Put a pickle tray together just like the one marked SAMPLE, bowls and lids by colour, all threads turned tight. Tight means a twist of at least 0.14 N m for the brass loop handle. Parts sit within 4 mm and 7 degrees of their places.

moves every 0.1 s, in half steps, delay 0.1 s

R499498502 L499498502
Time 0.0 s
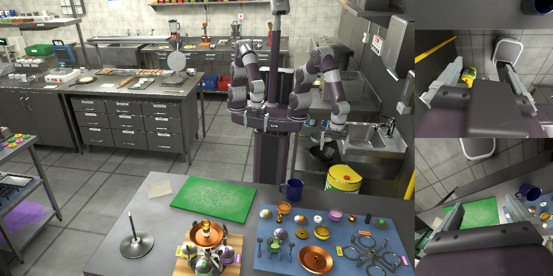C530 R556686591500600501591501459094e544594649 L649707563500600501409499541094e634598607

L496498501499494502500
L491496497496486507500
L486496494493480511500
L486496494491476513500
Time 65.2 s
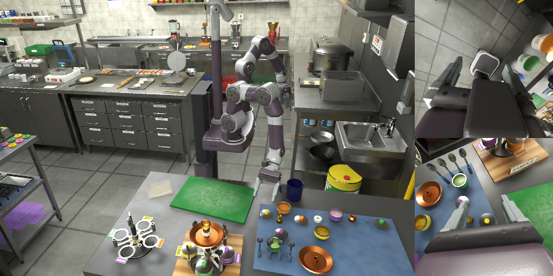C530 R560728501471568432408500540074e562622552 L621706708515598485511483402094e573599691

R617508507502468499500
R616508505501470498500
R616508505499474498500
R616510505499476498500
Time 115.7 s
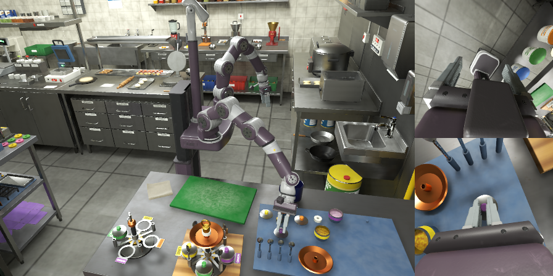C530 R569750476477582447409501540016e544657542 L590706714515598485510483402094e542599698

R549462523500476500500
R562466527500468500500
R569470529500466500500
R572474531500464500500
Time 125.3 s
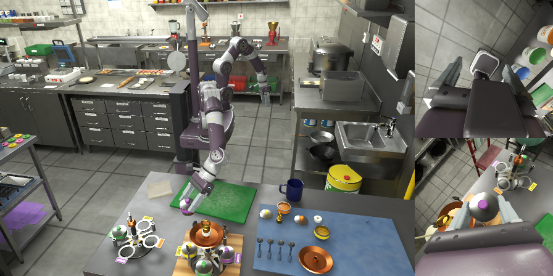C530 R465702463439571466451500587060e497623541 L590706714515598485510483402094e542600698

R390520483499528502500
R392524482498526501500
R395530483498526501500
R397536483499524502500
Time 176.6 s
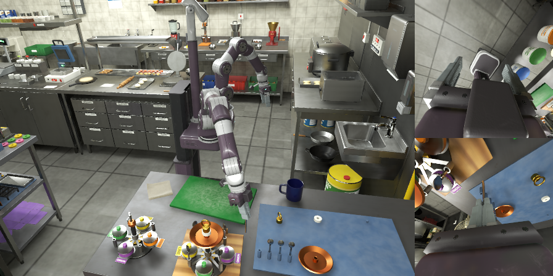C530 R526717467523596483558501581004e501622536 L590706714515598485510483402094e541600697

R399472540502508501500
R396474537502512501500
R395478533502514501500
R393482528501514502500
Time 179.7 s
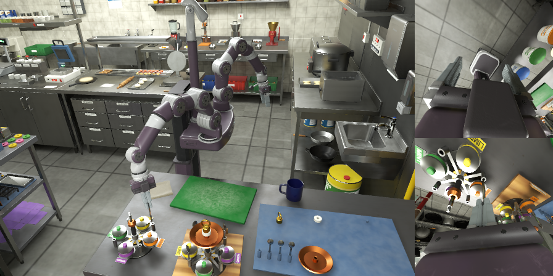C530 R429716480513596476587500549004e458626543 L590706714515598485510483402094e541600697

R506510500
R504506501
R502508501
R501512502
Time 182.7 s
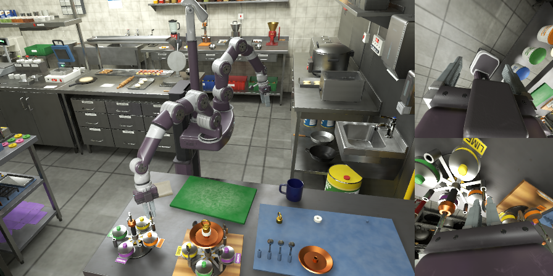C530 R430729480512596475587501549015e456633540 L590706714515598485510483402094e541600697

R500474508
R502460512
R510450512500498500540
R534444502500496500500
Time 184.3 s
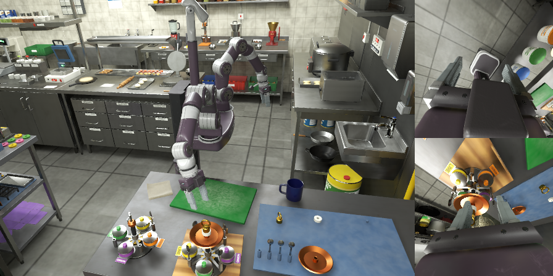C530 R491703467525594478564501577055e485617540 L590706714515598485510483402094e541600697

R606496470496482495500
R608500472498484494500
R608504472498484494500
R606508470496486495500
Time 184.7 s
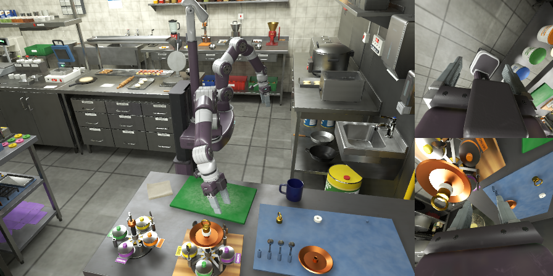C530 R513703460531593480554500584055e494621535 L590706714515598485510483402094e541600697

R604514471496486495500
R602522472496488495500
R600532472496490495500
R593544474498492494500
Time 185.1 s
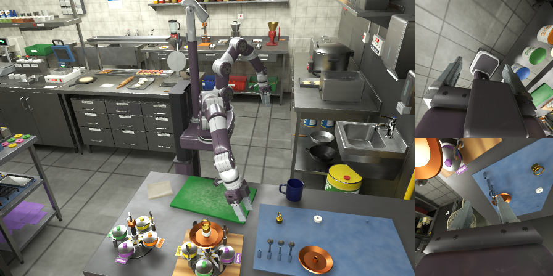C530 R535708454535592482546500589055e504629527 L590706714515598485510483402094e541600697

R583556477498494494500
R564564483497494497500
R543564489497496497500
R524552495497498497500
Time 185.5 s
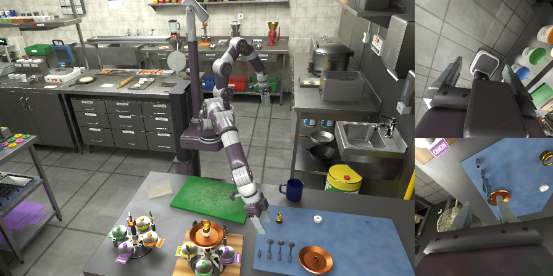C530 R549721449537591483542500591055e510642521 L590706714515598485510483402094e541600697

R510538499497498497500
R502522501498498499500
hold
hold
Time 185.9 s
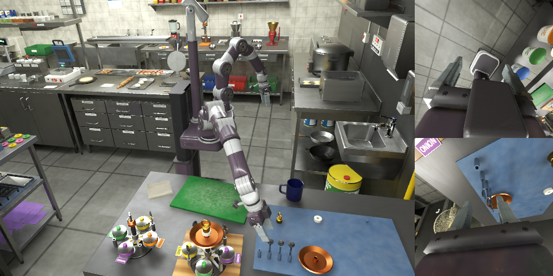C530 R550727449538591482541500591055e511646520 L590706714515598485510483402094e541600697

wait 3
R497498503
hold
R496496501
hold
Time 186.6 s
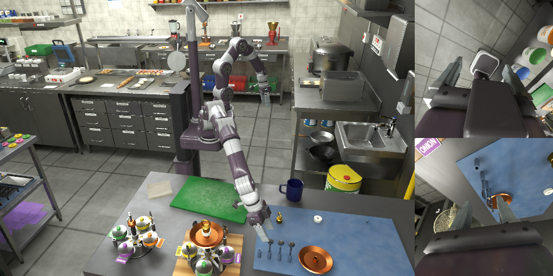C530 R550727449538591482541500591055e511645520 L590706714515598485510483402094e541600697

hold
R508510500500500500471
R516522497
R517532495
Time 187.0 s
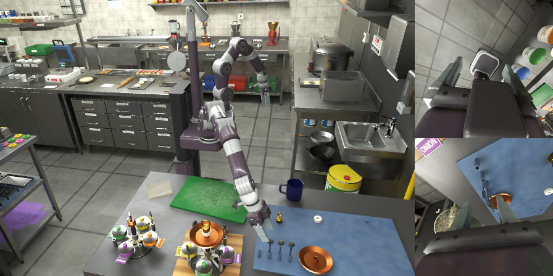C530 R551728449538591483541500591035e512648519 L590706714515598485510483402094e541600697

R513536496
R508532498
R504522501
R501512502
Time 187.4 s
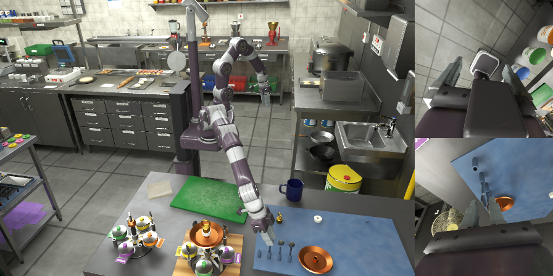C530 R554736447538591483541500591026e514654518 L590706714515598485510483402094e541600697

R499506502
R499502502
R499500502
R499500502
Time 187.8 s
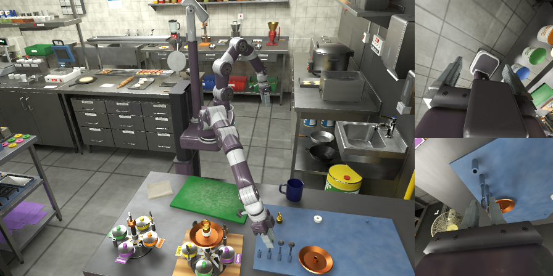C530 R554737447538591482541500591026e514655518 L590706714515598485510483402094e541600697

R499498502500500500473
hold
hold
R499498502
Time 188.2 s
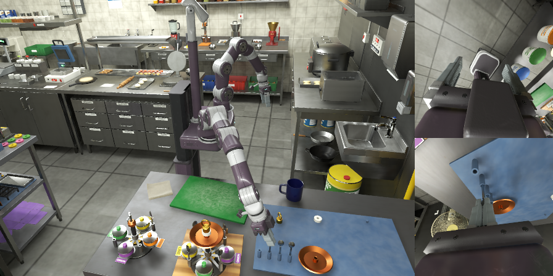C530 R554738447538591482541500591005e514655518 L590706714515598485510483402094e541600697

hold
hold
R499486502
R499470502
R499452502
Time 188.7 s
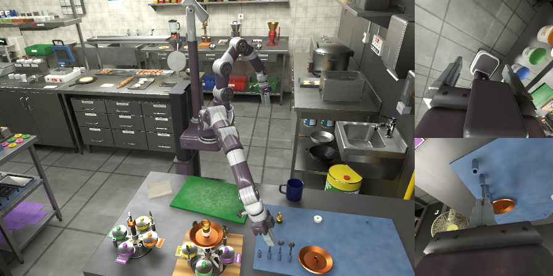C530 R554736447538591482541500591004e514653518 L590706714515598485510483402094e541600697

R497442509
R486448536500508500500
R472458567502518499500
R454462585502524499500
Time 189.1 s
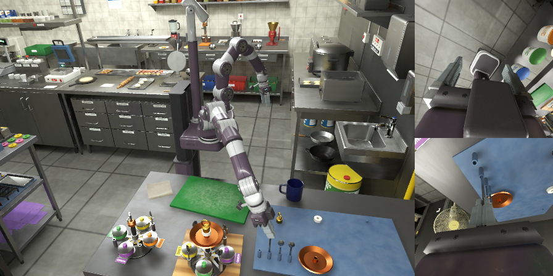C530 R552726452538590480545501589004e512639525 L590706714515598485510484402094e541600697

R438466587502526501500
R425472579502528501500
R417474564502530501500
R419476549502532501500
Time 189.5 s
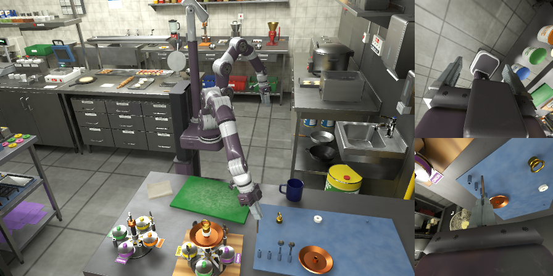C530 R539719469533590472563501578004e505623539 L590707714515598485510483402094e541600697

R420478539502534501500
R423480529502536501500
R423480523502538501500
R426482518502538499500
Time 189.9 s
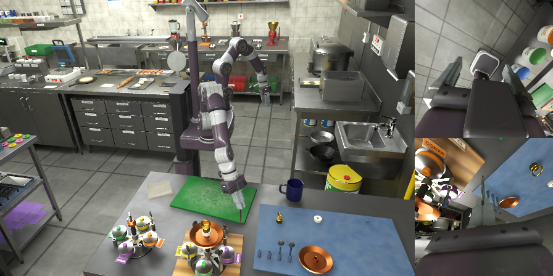C530 R522714477525590466580500560004e499615548 L590706714515598485510483402094e541600697

R427484514500538500500
R428486509501538502500
R428488505501538502500
R428490503501538502500
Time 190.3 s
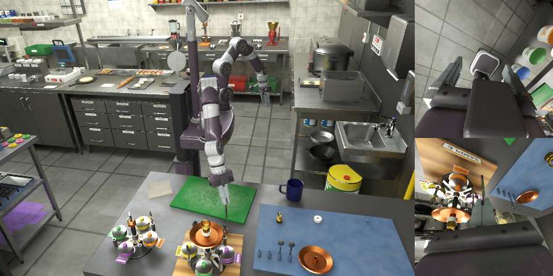C530 R507711479515591461594500535004e495610552 L590706714515598485510483402094e541600697

R430490502500538500500
R429490500500538500500
R429490498501538502500
R427490495501538502500
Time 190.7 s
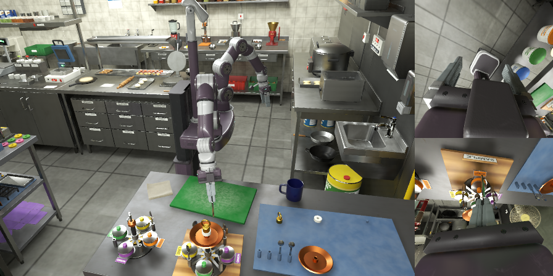C530 R492709480504591458600499508004e492607553 L590706714515598485510483402094e541600697

R429492492500538500500
R428494490500538500500
R426494489501538502500
R425494487499538502500
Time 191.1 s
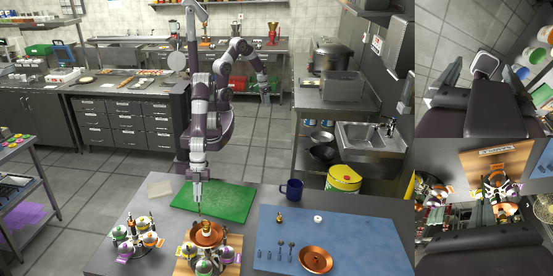C530 R478708478492591459598499481004e488607551 L590706714515598485510483402094e541600697

R425496485499538502500
R424496483500538500500
R423498479500538500500
R421500473499538502500
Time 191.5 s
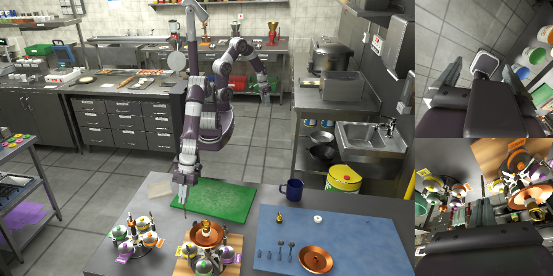C530 R462707475482591463589500455004e483610547 L590706714515598485510483402094e541600697

R418502470499538502500
R414504465499536502500
R411508460499536502500
R408512450498536501500
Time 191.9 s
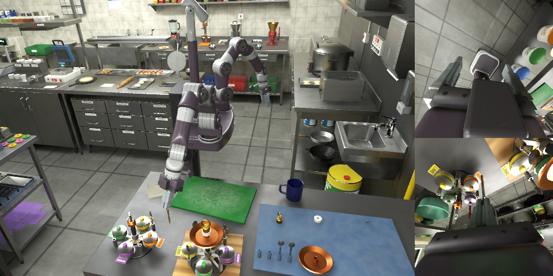C530 R444709469472591470574500432004e477617539 L590706714515598485510483402094e541600697

R408518444498536501500
R419520445499530502500
R433518451499524502500
R451514462499518502500
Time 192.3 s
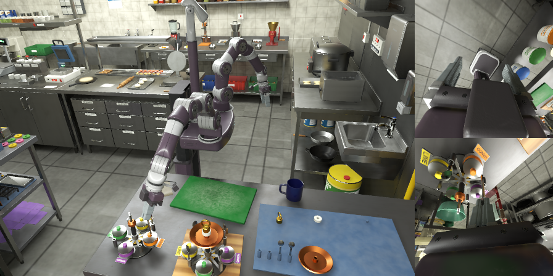C530 R426713457466591478556501417004e468632528 L590706714515598485510483402094e541600697

R467510472497514503500
R483504486
hold
R498498501500500500500
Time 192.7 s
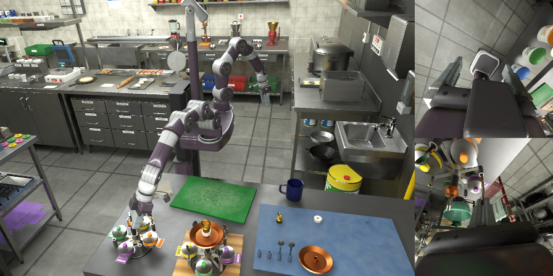C530 R420715452463591480549500413004e466638524 L590706714515598485510483402094e541600697

hold
R501498502
hold
R501498502
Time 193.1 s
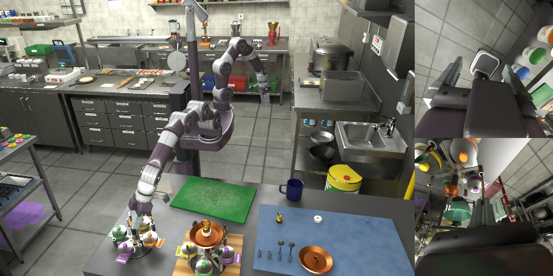C530 R420715452463591480548500413004e466638524 L590706714515598485510483402094e541600697

R498502501501500502500
R494504500
R496506499501500502500
R498506501
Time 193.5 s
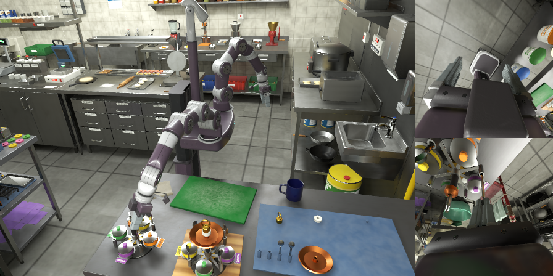C530 R419716452462591480548501413004e466640523 L590706714515598485510483402094e541600697

R501510502
R501512504
R501512504
R501510502
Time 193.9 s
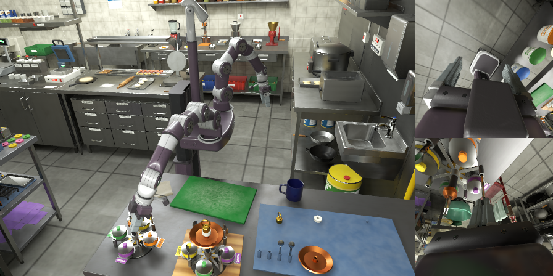C530 R419719452462591481549502413004e466642523 L590706714515598485510483402094e541600697

hold
hold
R501496502499500502500
hold
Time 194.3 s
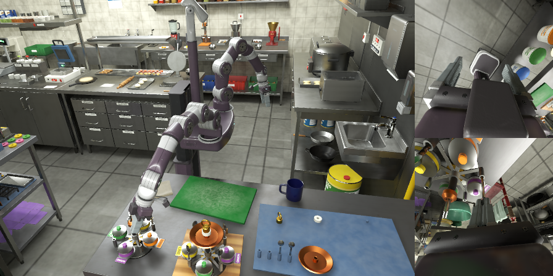C530 R419720452462590481548502413004e466642523 L590706714515598485510483402094e541600697

hold
hold
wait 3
R503498503
hold
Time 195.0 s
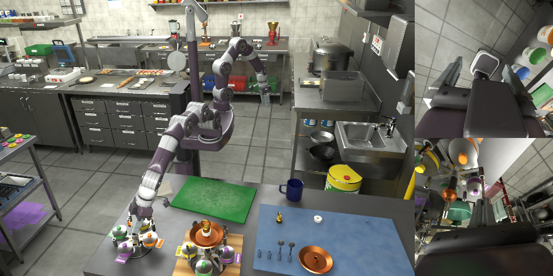C530 R419720452461590480548502413004e466642523 L590706714515598485510483402094e541600697

R501498502
R501498502
R501506502
R501522502
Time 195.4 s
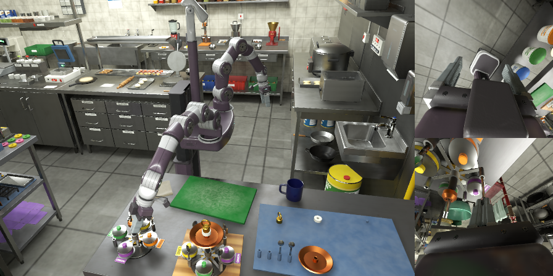C530 R419720452461590480548502413004e466642523 L590706714515598485510483402094e541600697

R501530502
R501526502
R502520501
R502512501
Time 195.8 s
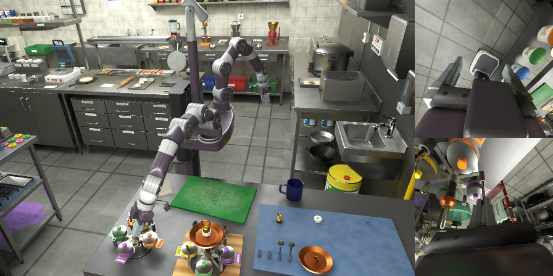C530 R419727452461590481548502412004e465646522 L590706714515598485510483402094e541600697

R501508504
R501504504
R501502502499500498511
hold
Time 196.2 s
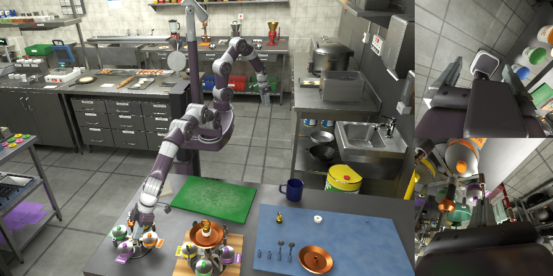C530 R419728452461590480549501413004e465647522 L590706714515598485510483402094e541600697

hold
R501498502
hold
hold
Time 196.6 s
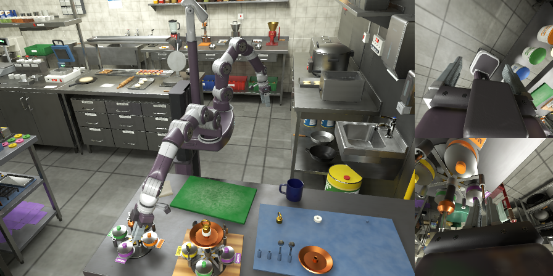C530 R419729452462590480548501413015e465647522 L590706714515598485510483402094e541600697

hold
hold
R506486505
R511474507
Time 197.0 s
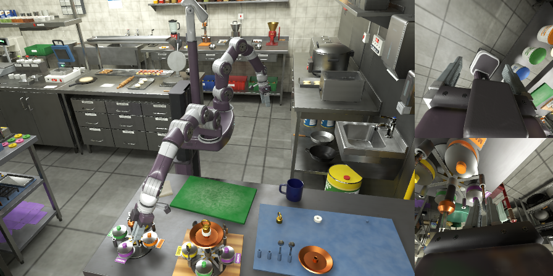C530 R420728452462590480548501413015e465646522 L590706714515598485510483402094e541600697

R520460511500502500500
R529452519502506499500
R544450529503514495500
R560452539503524491500
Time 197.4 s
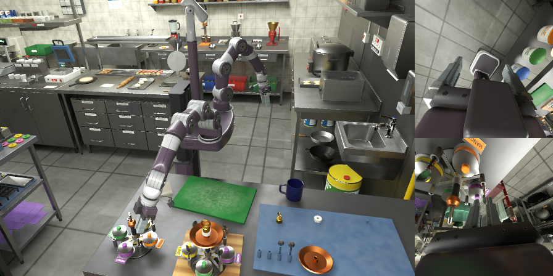C530 R426719456462591482544501410015e469637525 L590706714515598485510483402094e541600697

R569458544504532486500
R572464545504534486500
R573470547504534486500
R573472547504530486500
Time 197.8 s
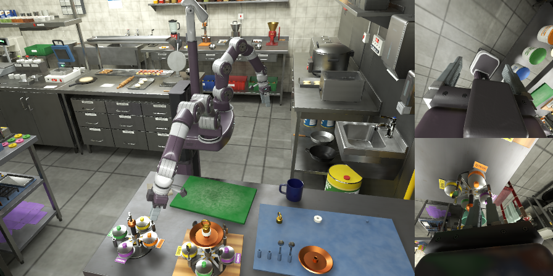C530 R441711465467594492522500402015e476627529 L590706714515598485510484402094e541600697

R560476539503522489500
R546480528502516491500
R524488518
R509496508
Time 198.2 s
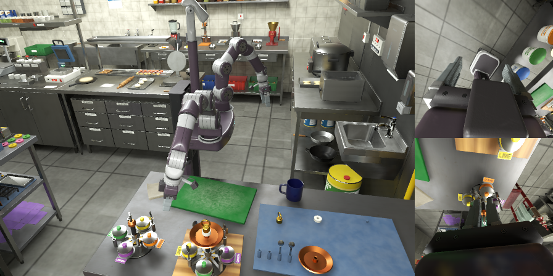C530 R450707471472596496510499401015e480621533 L590706714515598485510483402094e541600697

hold
hold
hold
hold
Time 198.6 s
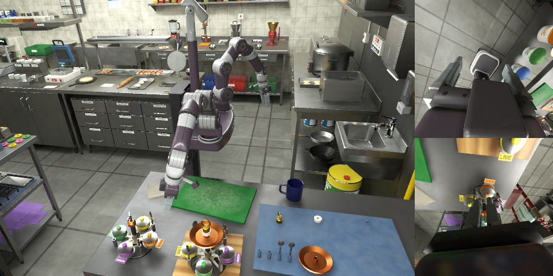C530 R451707471472596497510500401015e480621533 L590706714515598485510483402094e541600697

B502500500
B509500500
B518500500
B527500500
